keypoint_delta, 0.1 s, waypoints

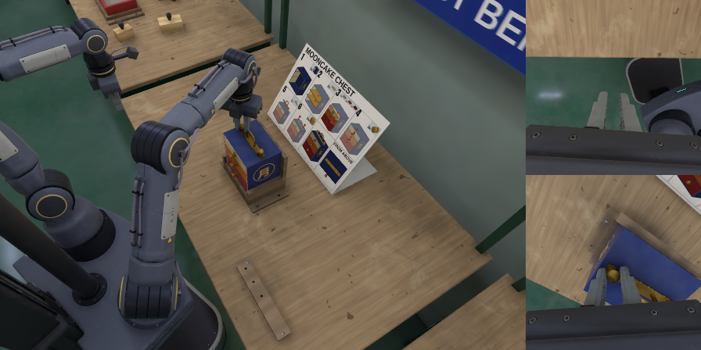R -57 809 740, 0 100 0, 93 0 -37, 19. L -420 763 786, 0 100 0, 43 0 -90, 16. Base. Camera 1023, 0 82 57, 100 0 0

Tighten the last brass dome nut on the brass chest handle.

R500500501527499502474499495 L500500500501499499501500499 B500500500
